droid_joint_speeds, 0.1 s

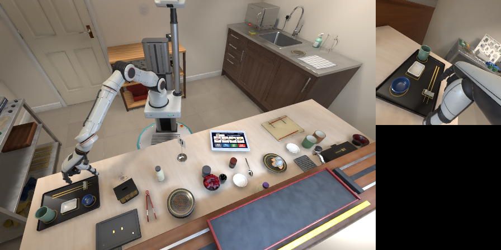R joints 26 43 80 -50 41 66, 716 -380 74, 8 6 -100, 31 -95 -4, 86, tips 22 -8 176, 21 138 178, 9 62 105, -14 57 94, -30 56 85. Torso joints 423. Base. Camera 1184 226 985, -70 1 -72, 2 100 0

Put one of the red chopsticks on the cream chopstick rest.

[-0.21, -0.35, 0.36, -0.13, -0.15, 0.20, 0.49, 0.001, 0.062, -0.005, 0.000, -0.036, 0.002, 0.000, 0.000, 0.000, 0.000, 0.000, 0.000, 0.000, 0.000, 0.000, 0.000, 0.000, 0.000, 0.00]
